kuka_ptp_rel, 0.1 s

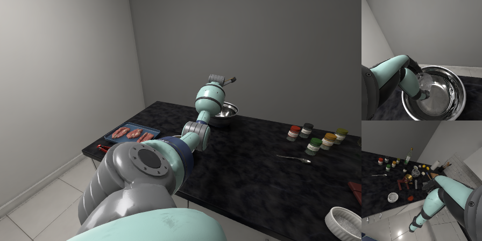R joints 136 17 -84 92 -82 98 -104, 453 10 500, 0 0 -100, 100 0 0, 96, tips 15 -12 123, 21 106 124, 4 106 125, -13 107 122. L joints 54 41 25 57 -7 -69 39, 590 782 195, 41 7 -91, -18 -97 -16, 46, tips 15 -16 124, 21 -76 125, 4 -76 125, -12 -70 121. Torso joints 471. Camera 81 85 531, 29 81 -50, 94 -35 -1

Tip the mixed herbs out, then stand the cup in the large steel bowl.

L: PTP_REL {A1 0.78, A2 0.01, A3 -0.53, A4 -3.06, A5 -0.41, A6 2.48, A7 0.56}
L: GRIP(30.7)
